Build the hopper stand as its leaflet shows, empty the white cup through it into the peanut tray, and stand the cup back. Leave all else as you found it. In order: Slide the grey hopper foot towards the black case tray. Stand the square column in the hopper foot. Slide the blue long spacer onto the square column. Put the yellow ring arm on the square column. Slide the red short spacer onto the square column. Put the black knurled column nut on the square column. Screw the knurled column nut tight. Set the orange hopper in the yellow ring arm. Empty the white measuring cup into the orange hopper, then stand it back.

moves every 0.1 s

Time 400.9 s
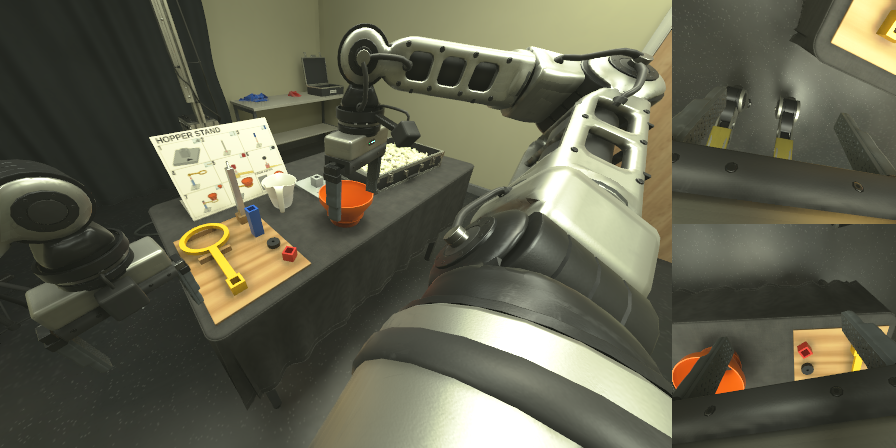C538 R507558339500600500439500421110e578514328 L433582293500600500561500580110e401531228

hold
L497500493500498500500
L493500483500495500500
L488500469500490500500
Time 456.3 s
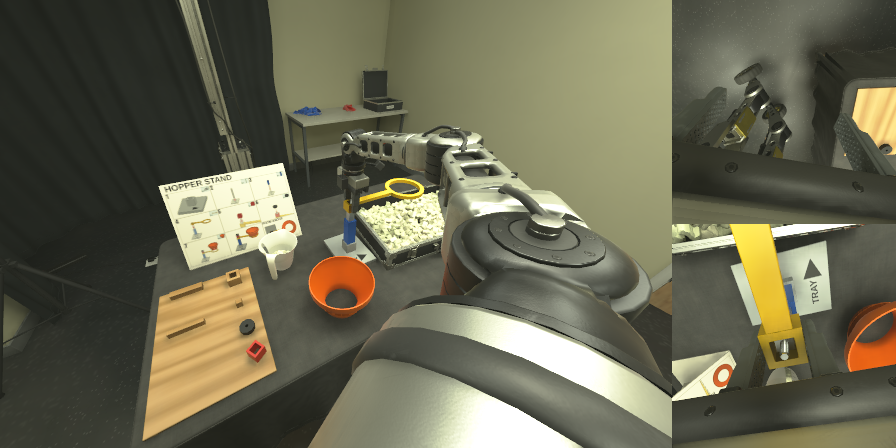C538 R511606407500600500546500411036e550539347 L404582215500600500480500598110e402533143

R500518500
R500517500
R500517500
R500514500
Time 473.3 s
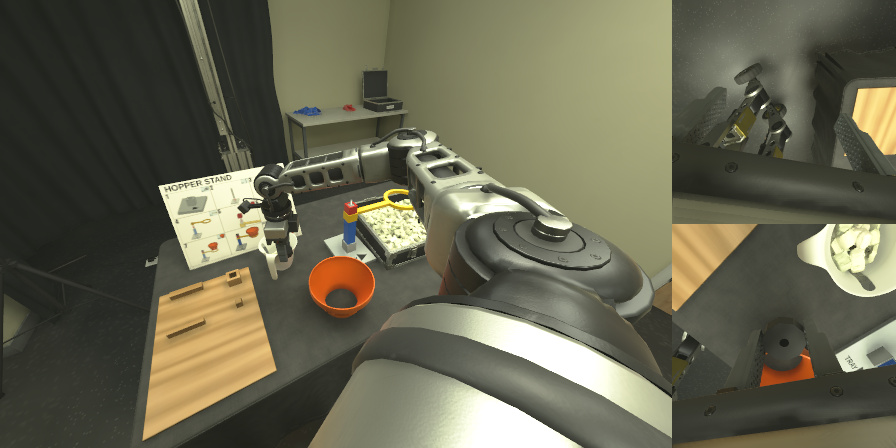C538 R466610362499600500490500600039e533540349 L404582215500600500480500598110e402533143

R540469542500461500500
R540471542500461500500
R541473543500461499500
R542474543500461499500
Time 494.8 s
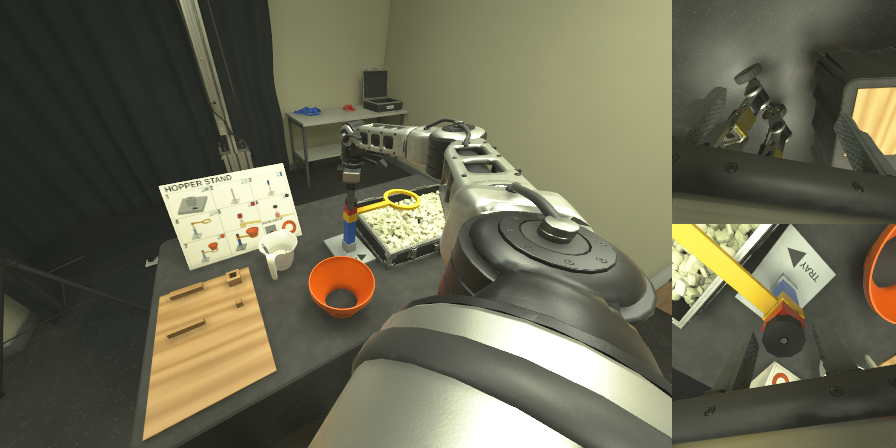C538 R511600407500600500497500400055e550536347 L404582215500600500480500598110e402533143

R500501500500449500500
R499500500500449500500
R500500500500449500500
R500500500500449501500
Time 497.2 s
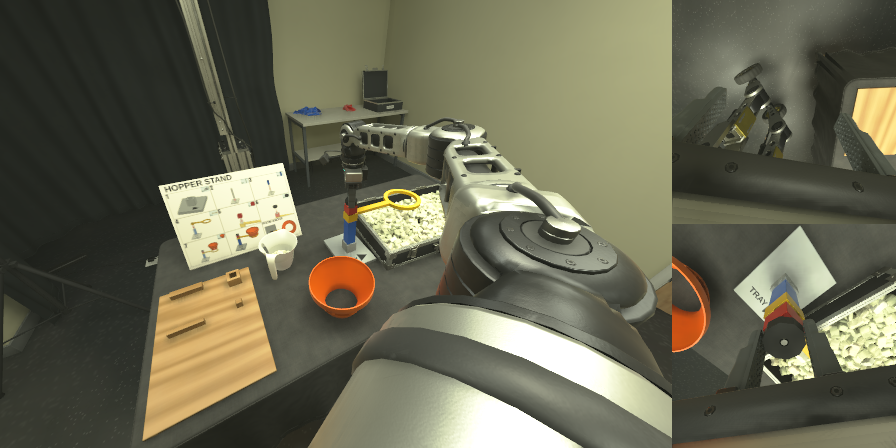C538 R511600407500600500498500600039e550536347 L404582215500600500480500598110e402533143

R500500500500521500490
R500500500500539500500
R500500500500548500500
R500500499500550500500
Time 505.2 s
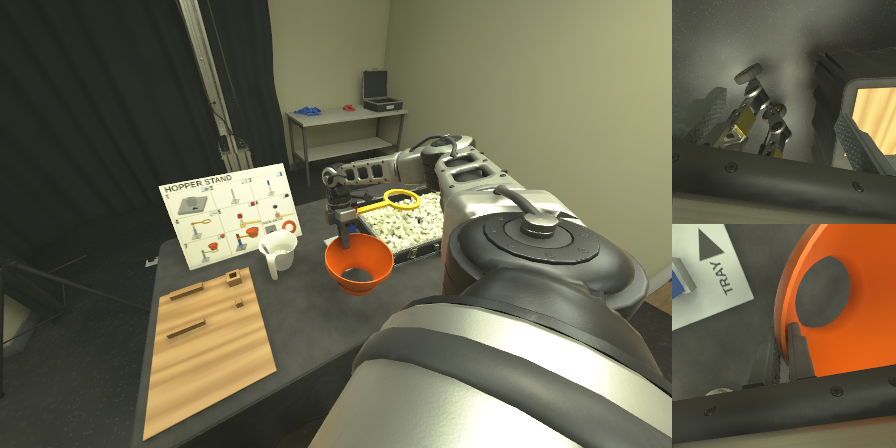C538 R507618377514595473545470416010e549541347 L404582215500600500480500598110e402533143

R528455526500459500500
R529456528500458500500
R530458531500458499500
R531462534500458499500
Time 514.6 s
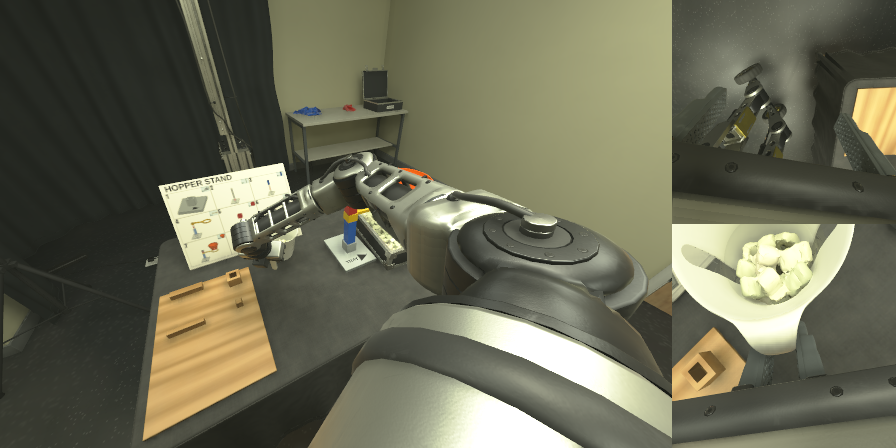C538 R450631376504586550600500493021e511548346 L404582215500600500480500598110e402533143

R525469525500501500500
R528468529500503500500
R529469529500505500500e528482505
R529469529501508500500e524483503
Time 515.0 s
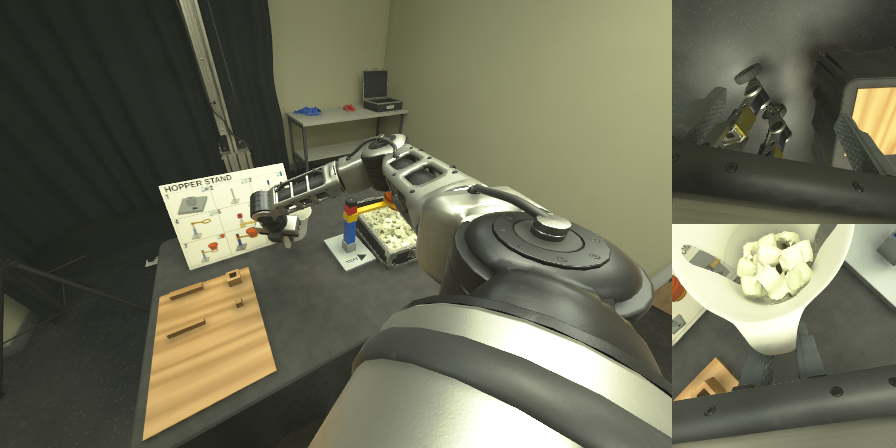C538 R462618387505587550599500489021e524541349 L404582215500600500480500598110e402533143

R530470529502512500500e522486501
R532471530502515501500e518489501 Le500502500
R532472530503517502500
R532472530504517503500
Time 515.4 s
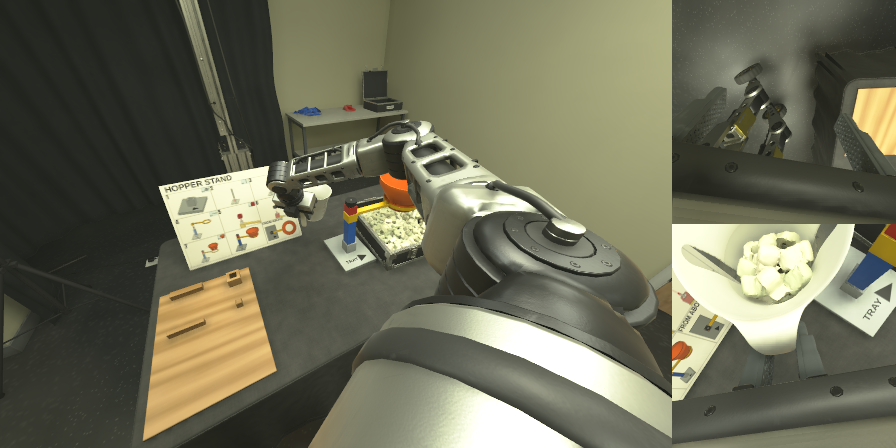C538 R475605400514585550595503469021e532536349 L404582215500600500480500598110e402533143

R532471531505517503500
R534473531507518504500
R534474531508518505500
R533474531509517507500
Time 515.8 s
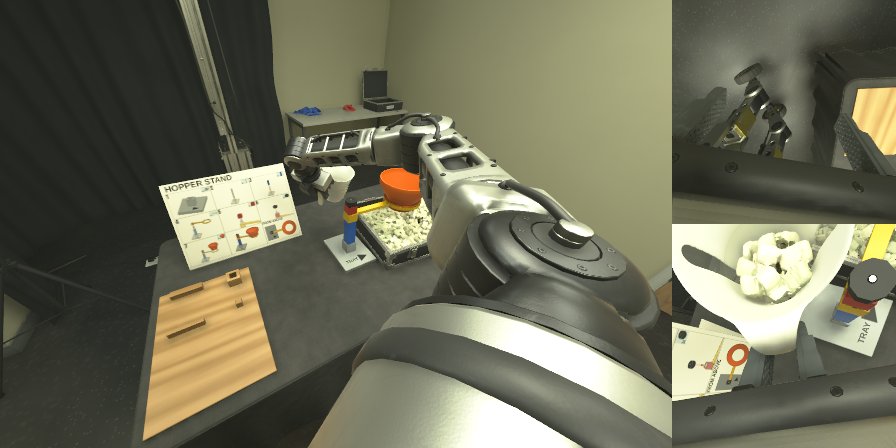C538 R489594413522582553583512446021e539534349 L404582215500600500480500598110e402533143

R533474531510517508500
R534475532512517509500
R534476532513517510500e512495498
R534477532514516512500
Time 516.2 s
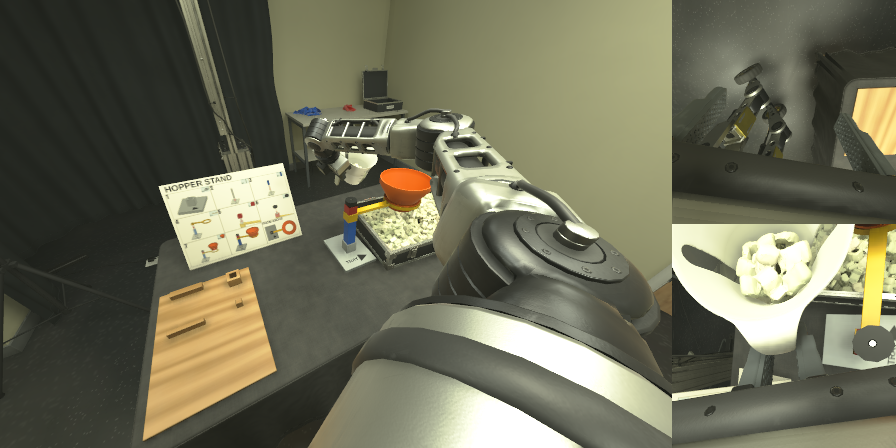C538 R504583427526576560564533431021e545532348 L404582215500600500480500598110e402533143

R534477532515516514500
R535479533516515516500
R536480534517515518500
R537482533518514519500
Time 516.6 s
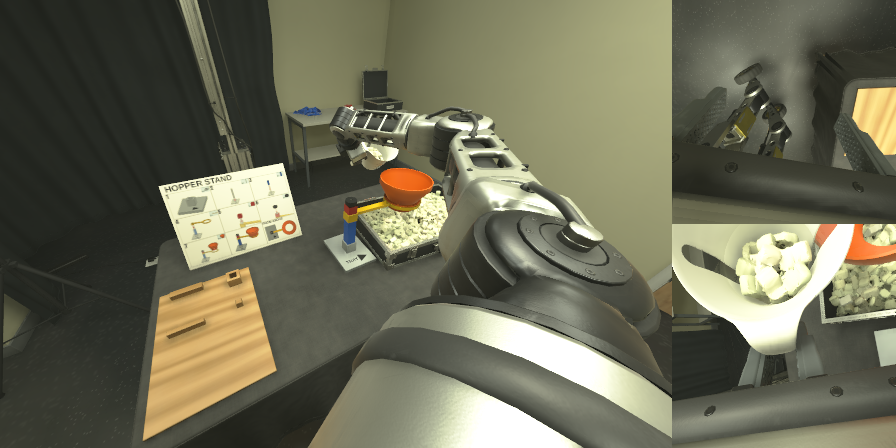C538 R519574441524567570536561430021e551532346 L404582215500600500480500598110e402533143

R535484532519512520500
R530487527517509518500
R523491520513507514500
R512495511508504507500
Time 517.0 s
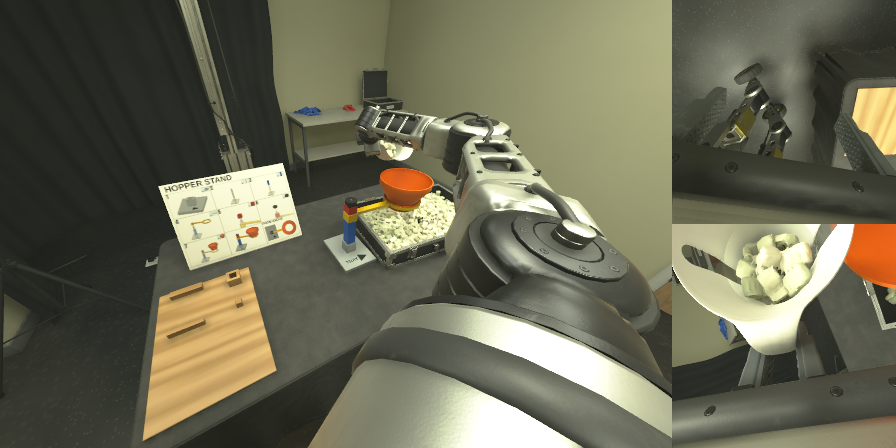C538 R532568452519555582508582443021e557534344 L404582215500600500480500598110e402533143

R503498504503501502500
hold
hold
hold
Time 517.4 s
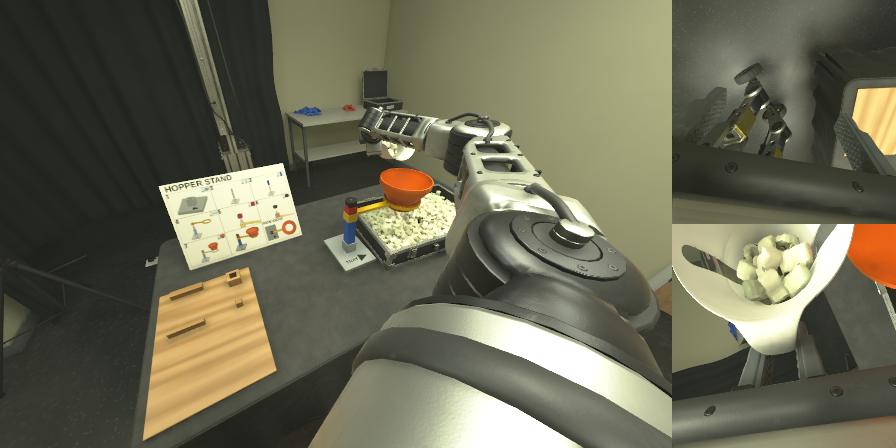C538 R533568453519553583505584445021e557534344 L404582215500600500480500598110e402533143

hold
R501499496508500503500
R504497491516501506500
R507496487521501508500
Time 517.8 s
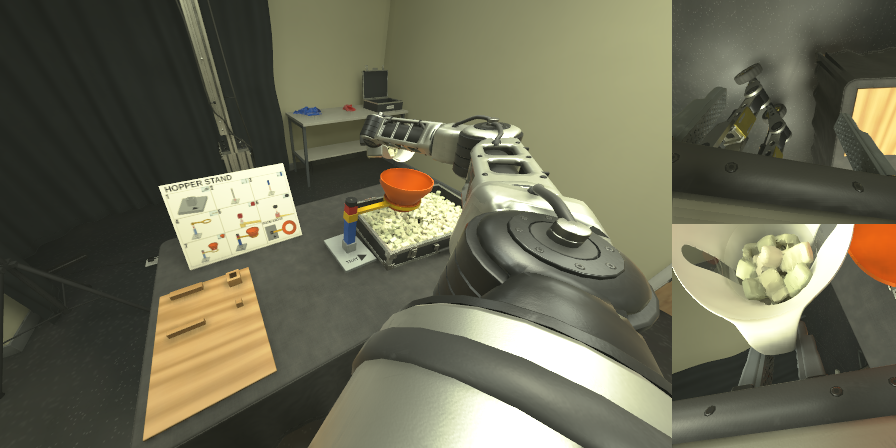C538 R534567452518544588501589455021e562535342 L404582215500600500480500598110e402533143

R505496486522500509500
R504497487520499509500
R504497489517499508500
R504497490515500506500
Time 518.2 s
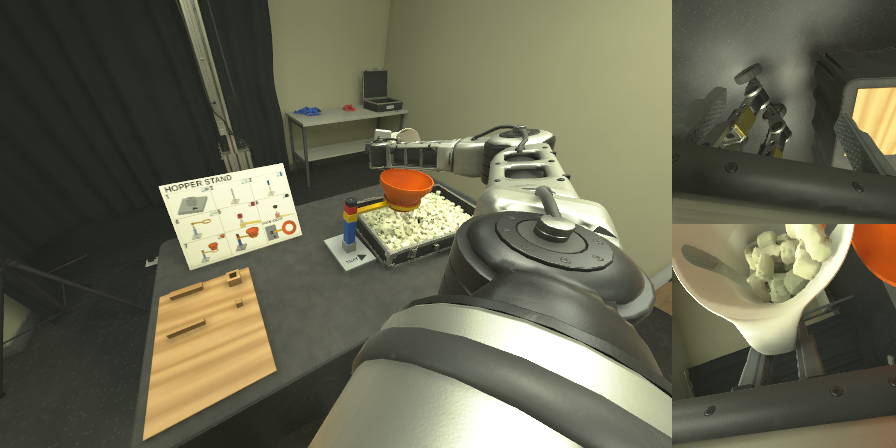C538 R536566446513518597490598483021e571536337 L404582215500600500480500598110e402533143

R504498490513501505500
R504498490513500505500
R505498490513500505500
R505498490513500505500
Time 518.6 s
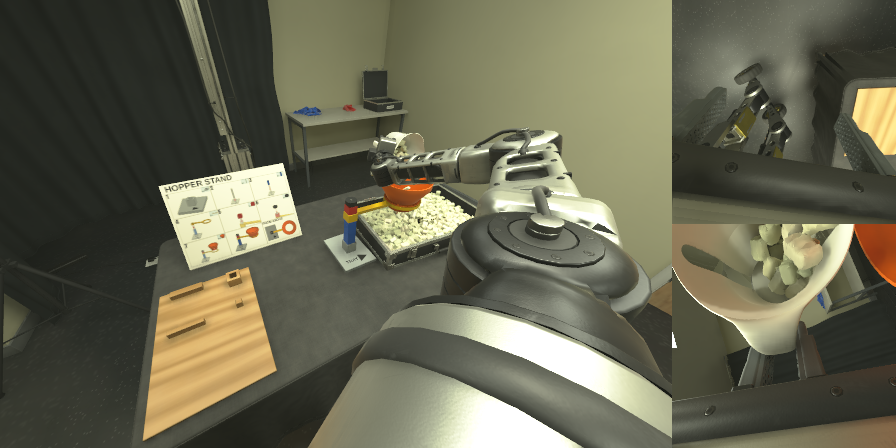C538 R538565442513500599482598502021e573536336 L404582215500600500480500598110e402533143

R504498490512500506500
R503498490512500505500
R504498490512500505500
R504499490512500505500
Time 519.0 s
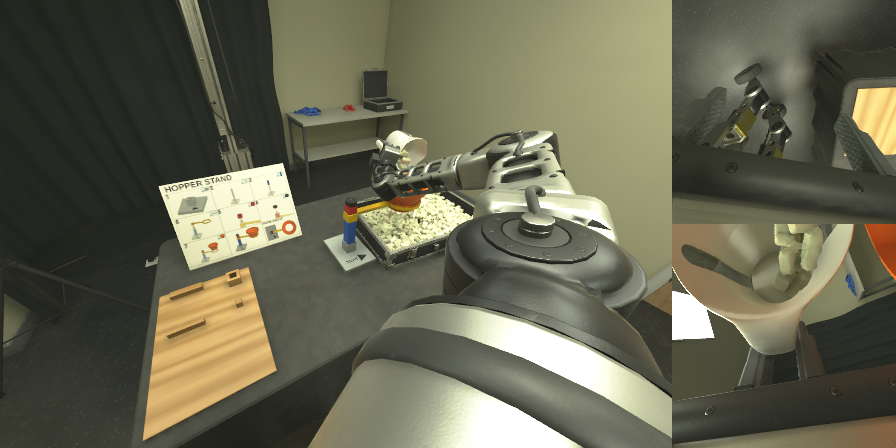C538 R539564437513483598475595520021e572537336 L404582215500600500480500598110e402533143

R504498490512500505500
R504499490511500504500
R504498490511500504500
R505499490511500504500
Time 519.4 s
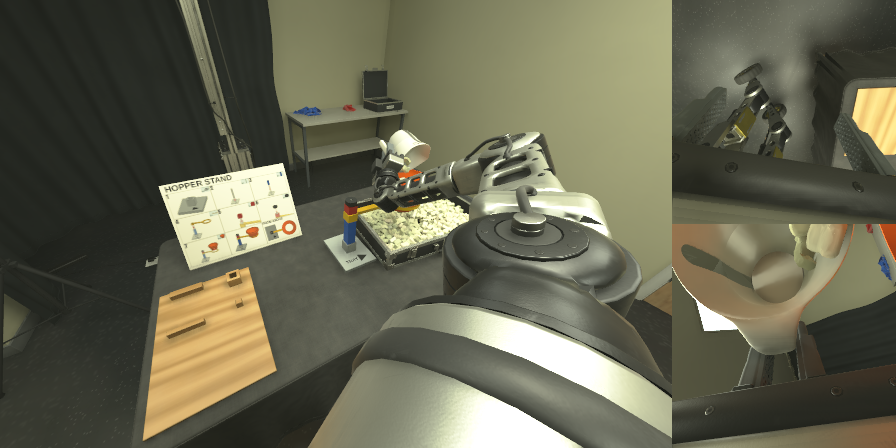C538 R541564433514468594468588535021e571538337 L404582215500600500480500598110e402533143

R505499490512500505500
R504499490511500505500
R503499491510501504500
R502499494506501502500
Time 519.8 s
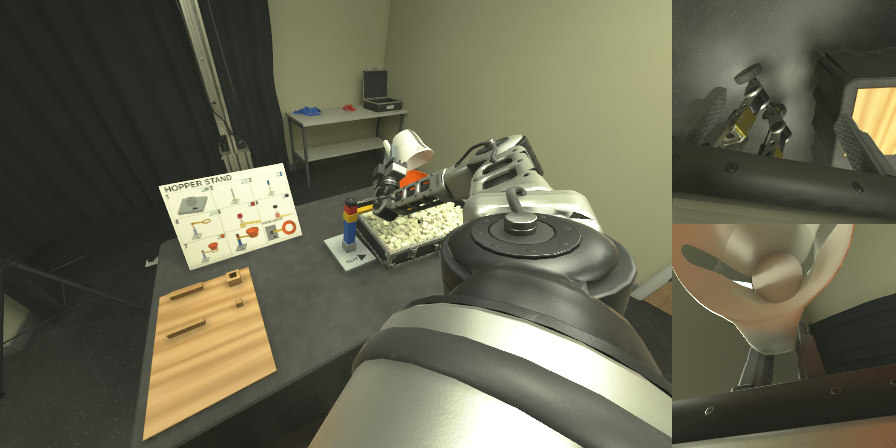C538 R543563429517455587463579549021e567540339 L404582215500600500480500598110e402533143

hold
hold
hold
hold
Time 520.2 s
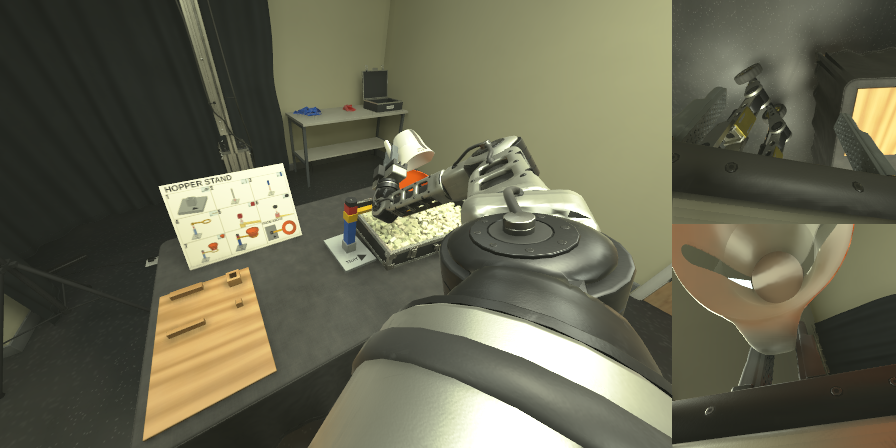C538 R543563428518453586462578550021e567540339 L404582215500600500480500598110e402533143

hold
R497501508492500496500
R494502517483500493500
R491502525473500489500
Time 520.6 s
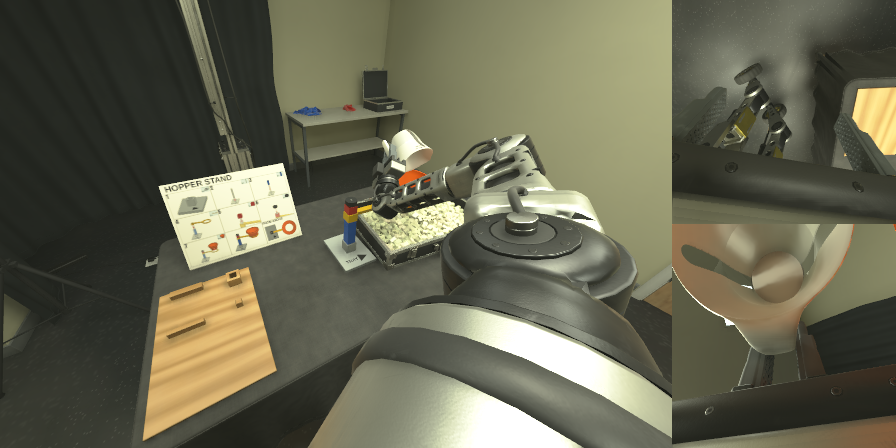C538 R542564432516463591466585540021e569539338 L404582215500600500480500598110e402533143

R488504530466500486500
R487504529465500485500
R488504526467499486500
R490504523469499487500
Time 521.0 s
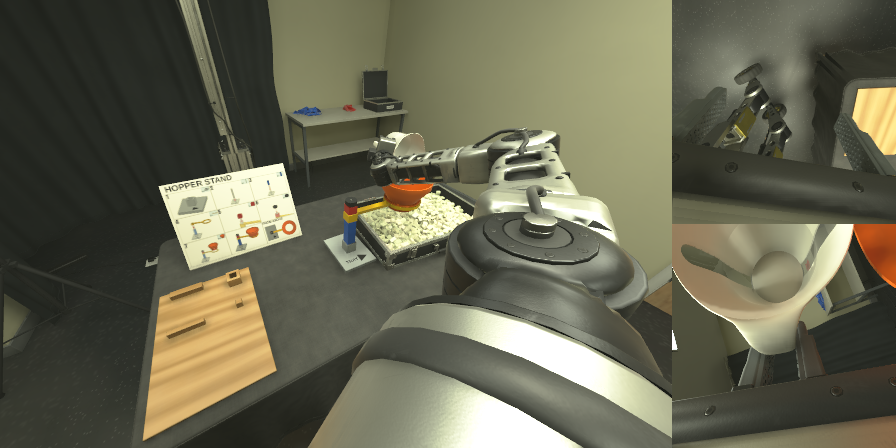C538 R537566444514508599486599494021e572536337 L404582215500600500480500598110e402533143

R490504521470500488500
R490505519471500488500
R492505515475499489500
R495504510480499492500
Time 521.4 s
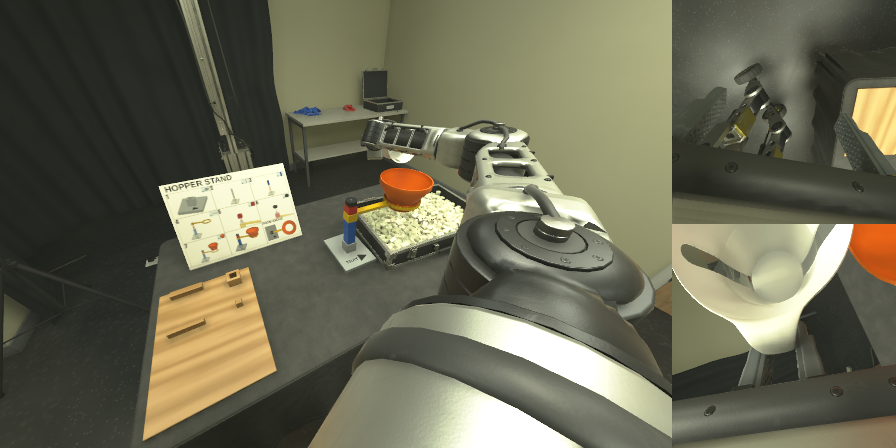C538 R534567452518545588501589455021e561536342 L404582215500600500480500598110e402533143

R497502505489499495500
R499501501496500498500
hold
R500499500
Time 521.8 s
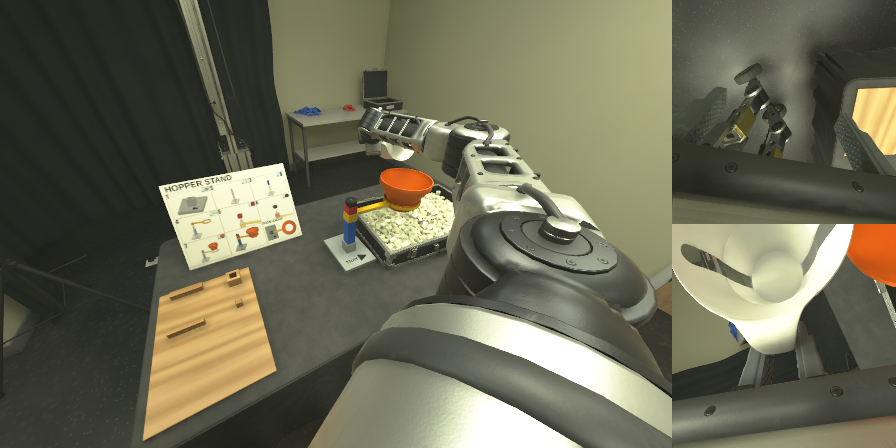C538 R533568453519553583505584446021e557535344 L404582215500600500480500598110e402533143

R499500499500500499500
R490503493495498495500
R479507485490495489500
R465512475485492484500e484495505 Le501500500
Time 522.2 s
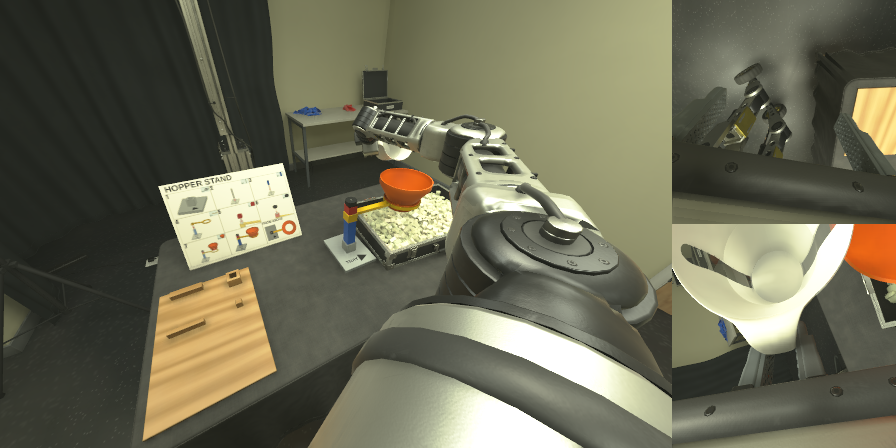C538 R528569450520557580513579440021e555535345 L404582215500600500480500598110e402533143

R457518466481490480500e480496506
R453522461479487480500e477497507
R454525459480486481500e477499506 Le501499500
R456527459482485483500
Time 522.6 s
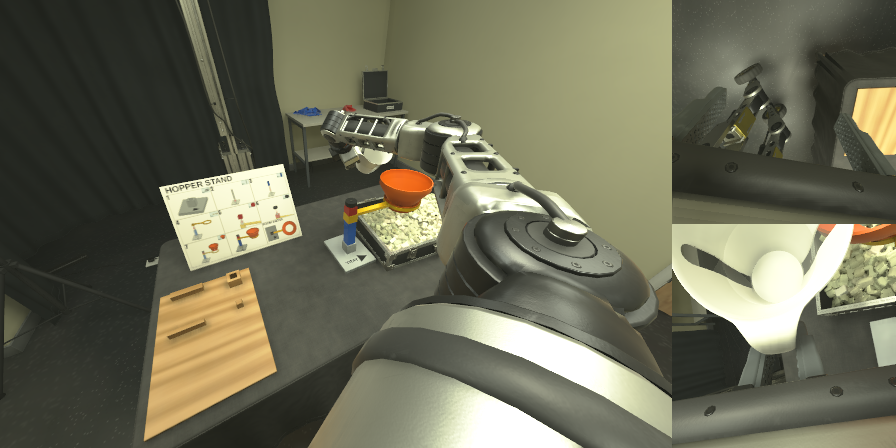C538 R510579435526571565544552426021e546535348 L404583215500600500480500598110e402534143

R457528459484485484500
R458529459485484486500
R458530459486484489500
R459531459488484491500e479503502
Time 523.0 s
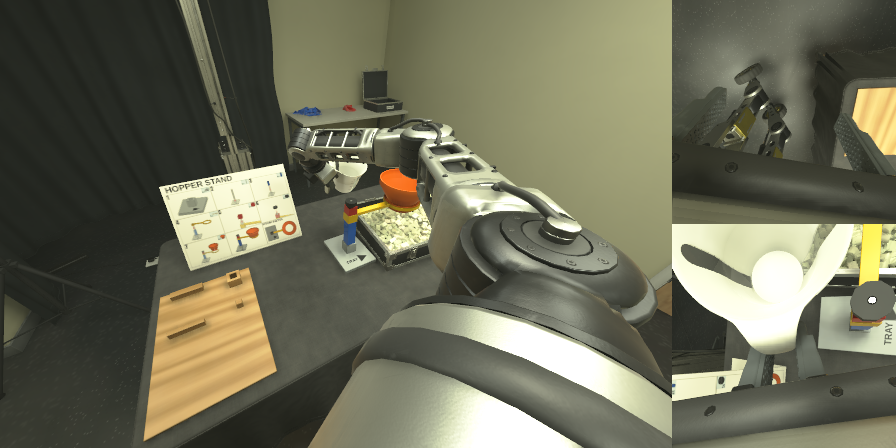C538 R491591417527579555569524431021e537537349 L404583215500600500480500598110e402534143

R459531460490483492500e478505501
R460531461491483493500e478508500
R461534461492483494500
R462536461494483496500
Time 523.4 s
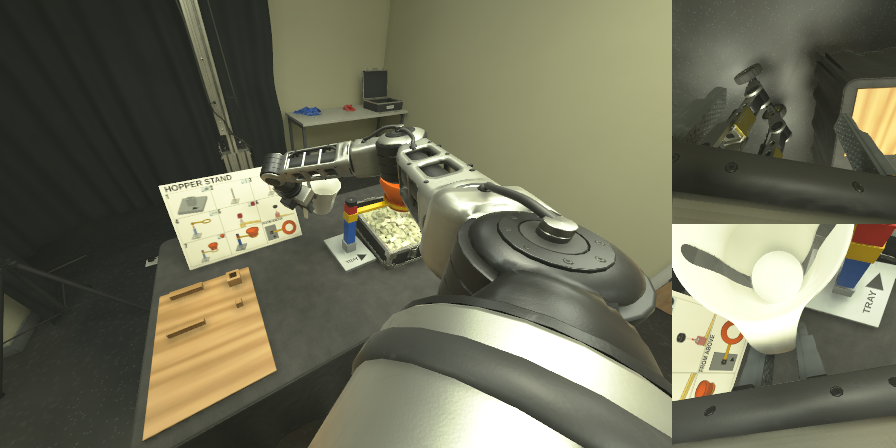C538 R474604400523583550586507449021e527539349 L404582215500600500480500598110e402533143

R462537461495483497500
R463538463496483498500
R465540464497483498500
R468542466498483499500
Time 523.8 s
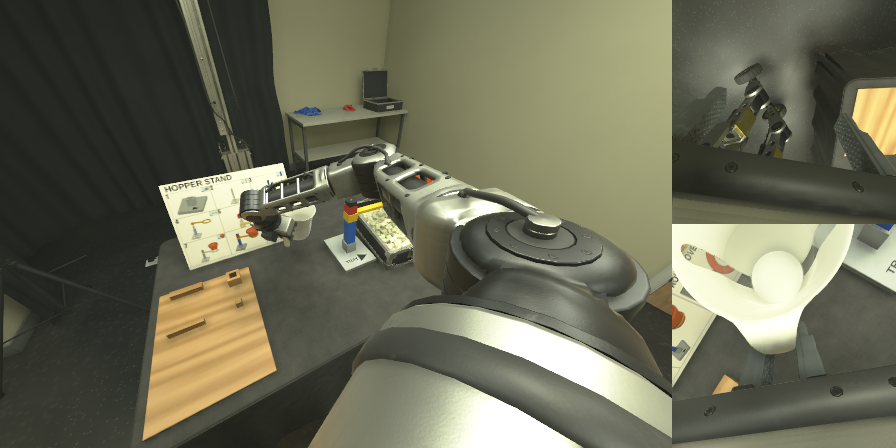C538 R458621384514586550596501472021e517546347 L404582215500600500480500598110e402533143

R471543469498484499500e477517491
R479537476499487500500
R486527484500491500500
R493519492500495500500
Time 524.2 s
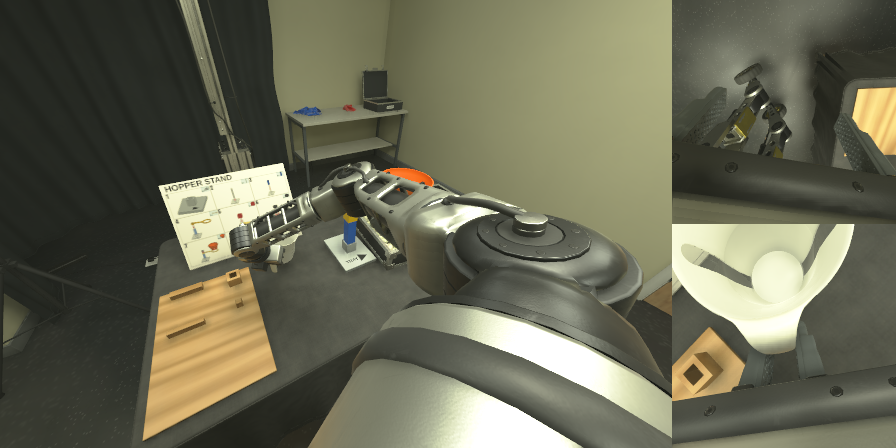C538 R449636374505586550600500491021e509553344 L404582215500600500480500598110e402533143

R498514497
R500512500
R500511500
R500507500
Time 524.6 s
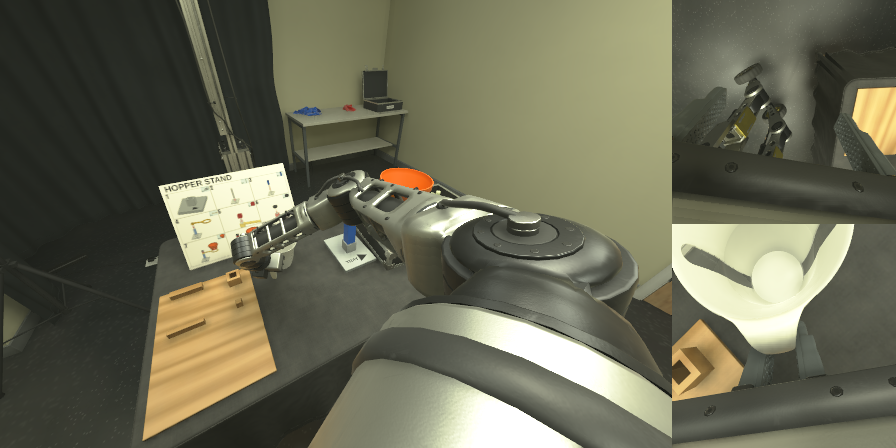C538 R448642373504587550600499493021e507557342 L404582215500600500480500598110e402533143

hold
hold
hold
hold
R500500500500500500531
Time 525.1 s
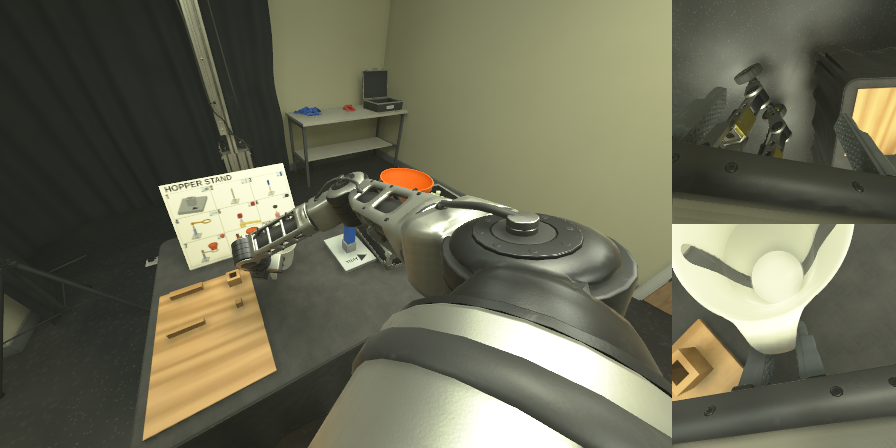C538 R448643373504586550600500493021e507557342 L404582215500600500480500598110e402533143

hold
hold
hold
hold
hold
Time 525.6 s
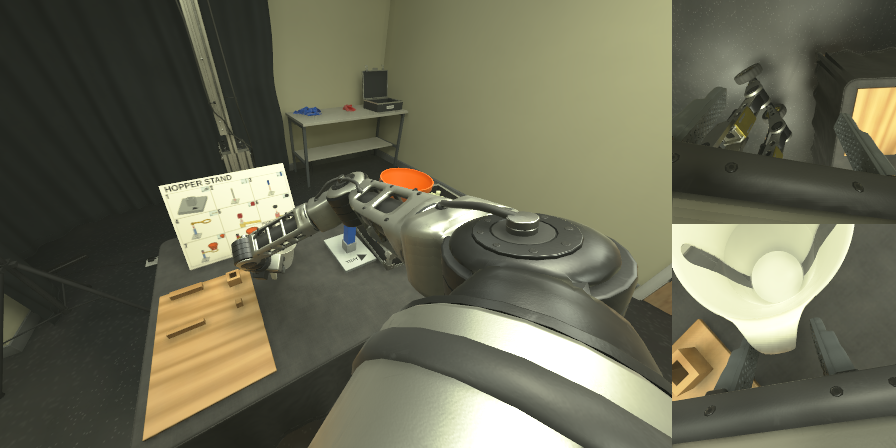C538 R448643373504586550600500493052e507557342 L404582215500600500480500598110e402533143

R500491495
R499481490
R498473486
R499468483
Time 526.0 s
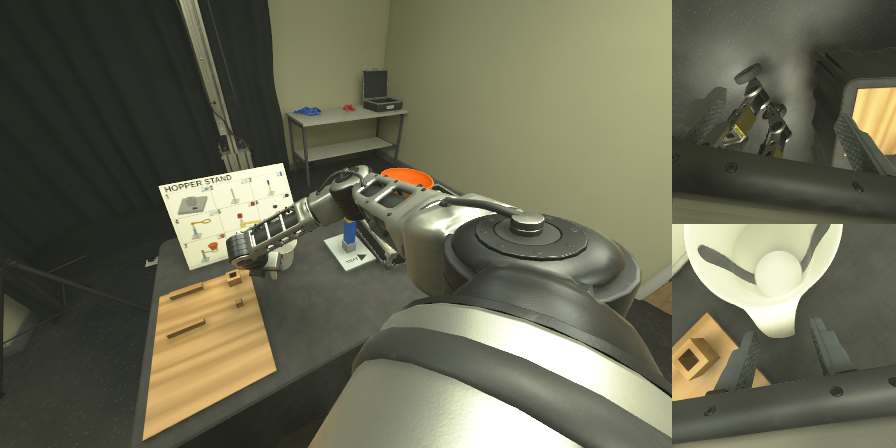C538 R448636369504586550600500493052e509554344 L404582215500600500480500598110e402533143

R498464479
R498461475500500500540e503480505
R498461472500500500540
R499463473500501500540
